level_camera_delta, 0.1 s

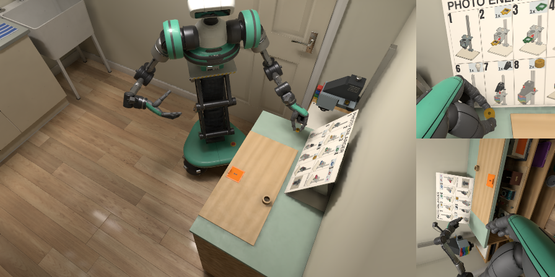R -209 961 923, 91 -16 38, 39 65 -65, 96, tips 15 -12 123, 21 106 124, 4 106 125, -13 107 122, -28 104 102. L 414 1103 854, -7 88 -47, -98 1 17, 6, tips 15 -32 124, 15 -61 126, 7 -45 63, -10 -43 56, -22 -42 51. Base. Camera 2064, -3 81 59, 100 4 0

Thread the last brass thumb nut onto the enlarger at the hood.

R500500500t500500500i500500500 L531489545500496500494t501490497i501510497m500501501r500500500l500500500 B500500500
